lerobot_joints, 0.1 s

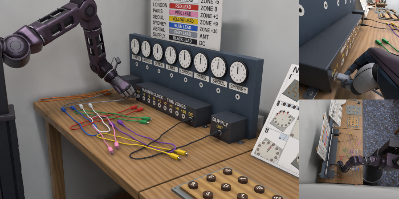R joints -32 126 -42 104 81 -55 -151, 176 -626 32, 9 -60 -80, -99 -15 0, 1, tips 11 30 103, 13 49 105, 6 38 53, -9 36 47, -18 35 43. Torso joints 566. Base. Camera -1225 -128 492, 88 -36 -31, -38 -93 0
{"j1.pos": -32.2, "j2.pos": 126.3, "j3.pos": -42.0, "j4.pos": 104.4, "j5.pos": 81.2, "j6.pos": -54.6, "j7.pos": -150.7, "grip.pos": 1, "thumb_x.pos": 11.2, "thumb_y.pos": 30.0, "thumb_z.pos": 103.5, "index_x.pos": 13.2, "index_y.pos": 49.3, "index_z.pos": 104.9, "middle_x.pos": 5.7, "middle_y.pos": 37.6, "middle_z.pos": 53.1, "ring_x.pos": -8.5, "ring_y.pos": 36.3, "ring_z.pos": 47.4, "little_x.pos": -18.3, "little_y.pos": 35.3, "little_z.pos": 42.9, "t1.pos": 566.2, "forward.pos": 0.0, "left.pos": 0.0, "turn_left.pos": 0.0}

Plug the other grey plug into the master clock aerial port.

{"j1.pos": -32.5, "j2.pos": 126.0, "j3.pos": -41.8, "j4.pos": 103.6, "j5.pos": 81.2, "j6.pos": -54.5, "j7.pos": -151.1, "grip.pos": 0, "thumb_x.pos": 16.1, "thumb_y.pos": 51.4, "thumb_z.pos": 94.0, "index_x.pos": 18.2, "index_y.pos": 26.1, "index_z.pos": 93.9, "middle_x.pos": 5.7, "middle_y.pos": 37.6, "middle_z.pos": 53.4, "ring_x.pos": -8.6, "ring_y.pos": 36.4, "ring_z.pos": 47.3, "little_x.pos": -17.6, "little_y.pos": 35.3, "little_z.pos": 42.8, "t1.pos": 566.2, "forward.pos": 0.0, "left.pos": -0.1, "turn_left.pos": 0.0}
